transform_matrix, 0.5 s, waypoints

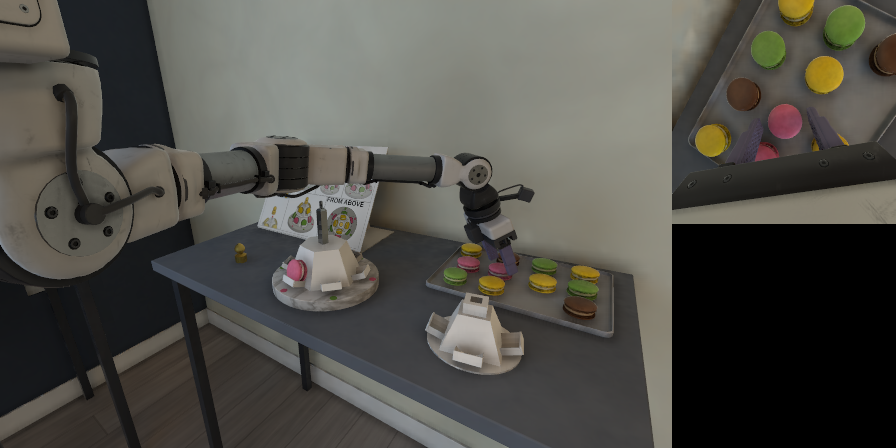R 857 -369 893, 22 -35 -91, -87 -49 -2, 62. Base. Camera 104 -311 1225, 87 38 -32, 39 -92 -5
matrix: 0.439 -0.872 0.217 0.857 -0.797 -0.489 -0.354 -0.369 0.415 -0.018 -0.910 0.893; gripper: 0.062
base: 0.000 0.000 0.000

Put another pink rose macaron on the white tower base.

matrix: 0.438 -0.872 0.218 0.859 -0.797 -0.489 -0.354 -0.372 0.415 -0.019 -0.910 0.870
